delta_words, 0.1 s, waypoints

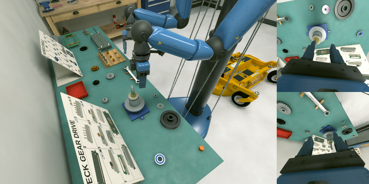R -79 459 749, -5 82 -57, 100 0 -8, 64. L -18 426 444, -7 100 -2, 20 0 -98, 48. Base. Camera 673, -5 75 66, 100 7 0

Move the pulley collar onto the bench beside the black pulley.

R right 1 cw 1 L left 30 down 10 away 10 tipaway 0 B500500500
